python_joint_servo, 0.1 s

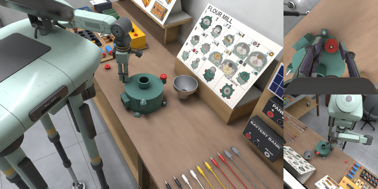R joints -63 112 54 140 48 94 -19, 451 -75 924, 0 0 -100, 92 40 0, 42. Torso joints 552. Base. Camera -224 -598 1651, 59 38 -71, 53 -85 0
arm.servo_j([-1.107, 1.948, 0.934, 2.452, 0.846, 1.639, -0.337])
arm.gripper.move(0.042)
torso.move(0.552)
base.move(0.000, 0.000, 0.000)

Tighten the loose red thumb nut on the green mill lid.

arm.servo_j([-1.118, 1.962, 0.936, 2.450, 0.840, 1.627, -0.812])
